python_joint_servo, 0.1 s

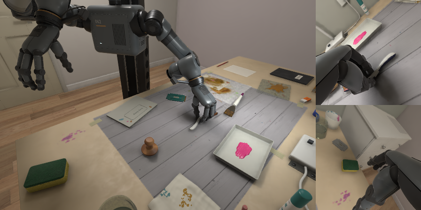R joints 98 28 -66 70 -115 83 -119, 617 98 994, 0 0 -100, 100 0 0, 96, tips 17 -13 122, 29 106 124, 6 107 125, -18 107 121. L joints -25 41 16 126 15 -84 60, 388 531 767, 0 0 -100, -56 -83 0, 7, tips 17 -35 123, 25 -60 125, 6 -58 123, -13 -57 121. Torso joints 527. Camera 937 513 1187, -79 -24 -57, -29 96 0
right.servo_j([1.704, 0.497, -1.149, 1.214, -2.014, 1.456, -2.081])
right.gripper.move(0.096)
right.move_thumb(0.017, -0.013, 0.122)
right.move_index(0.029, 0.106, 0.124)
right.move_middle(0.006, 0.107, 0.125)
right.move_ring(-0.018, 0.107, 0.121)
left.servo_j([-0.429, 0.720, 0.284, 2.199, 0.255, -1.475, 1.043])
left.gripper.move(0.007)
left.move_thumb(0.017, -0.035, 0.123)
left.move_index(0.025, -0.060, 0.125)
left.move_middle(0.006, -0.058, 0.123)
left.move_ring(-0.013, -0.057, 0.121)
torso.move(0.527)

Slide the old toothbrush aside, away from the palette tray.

right.servo_j([1.705, 0.496, -1.149, 1.212, -2.013, 1.457, -2.082])
left.servo_j([-0.583, 0.683, 0.358, 2.295, 0.309, -1.377, 0.939])
left.gripper.move(0.000)
left.move_thumb(0.017, -0.045, 0.120)
left.move_index(0.024, -0.053, 0.123)
left.move_middle(0.006, -0.059, 0.124)
left.move_ring(-0.013, -0.055, 0.120)
torso.move(0.526)
